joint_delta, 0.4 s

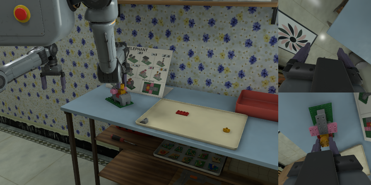R joints 18 -1 -1 79 -4 -97 -38, 537 -227 115, 0 0 -100, 69 -72 0, 30. L joints 5 -1 -17 97 0 -103 16, 446 126 131, 0 0 -100, 0 -100 0, 94. Torso joints 561. Base. Camera -807 -444 626, 92 8 -38, 8 -100 -1

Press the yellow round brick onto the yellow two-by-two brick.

R500501501491500509500470 B500500500
